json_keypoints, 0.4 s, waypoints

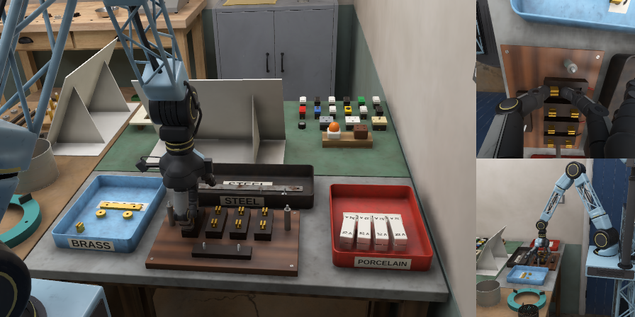R 534 -131 45, 0 0 -100, 100 7 0, 18, tips 0 -22 176, 30 125 157, 0 19 178, -30 125 157. Camera -278 -450 686, 84 20 -50, 20 -98 -6
{"arm": {"points": [533.9, -130.9, 165.3, 515.0, -132.3, 45.3, 553.3, -129.7, 45.3], "thumb": [0.0, -22.3, 176.4], "index": [30.3, 124.7, 156.8], "middle": [0.0, 19.3, 178.1], "ring": [-30.3, 124.7, 157.0]}}

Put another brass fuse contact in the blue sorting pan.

{"arm": {"points": [531.1, -130.7, 165.8, 516.8, -131.7, 45.8, 545.3, -129.8, 45.8], "thumb": [0.0, -16.5, 174.2], "index": [30.3, 121.7, 159.8], "middle": [0.0, 10.4, 175.7], "ring": [-30.3, 122.7, 158.0]}}
